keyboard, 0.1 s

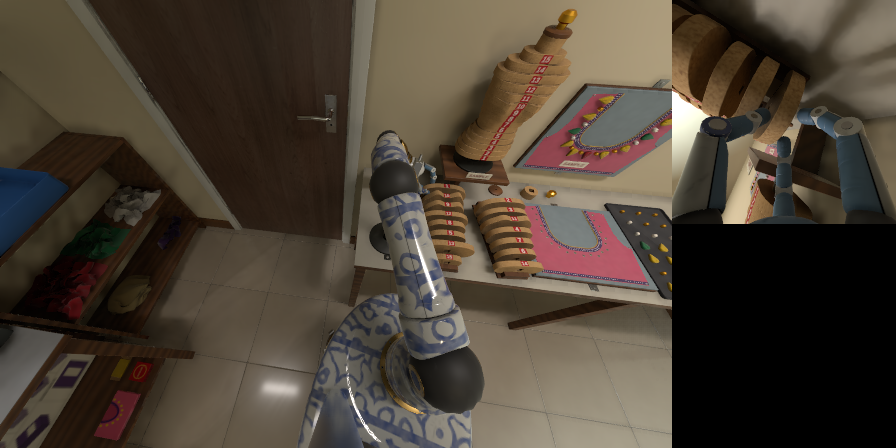R 342 643 577, 70 71 -10, 14 0 99, 36, tips 0 -26 147, 22 13 147, -22 13 146. Base. Camera 744, 0 85 53, 100 0 0

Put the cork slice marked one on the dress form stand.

> x10
